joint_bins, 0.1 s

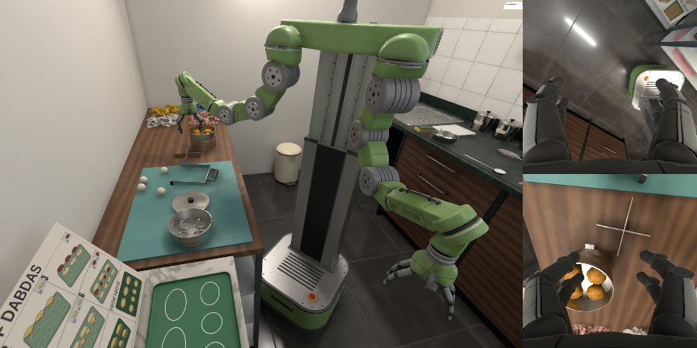R joints 86 33 23 60 114 155 61, 119 -738 154, 1 0 -100, 83 -55 0, 86, tips 19 -50 147, 18 51 147, -18 51 147, -18 -50 147. L joints 44 -22 61 74 61 -149 106, 344 453 84, 0 0 -100, 0 -100 0, 126, tips 18 74 147, 18 -74 147, -18 -74 147, -18 74 147. Torso joints 707. Base. Camera 926 346 708, -68 -50 -54, -61 79 3

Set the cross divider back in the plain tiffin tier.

126 122 135 127 129 126 105 174 128 128 128 128 128 128 128 128 128 128 128 128 128 128 128 128 128 128 128 255 128 128 128 128 128 128 128 128 128 128 128 128 128 128 128 128
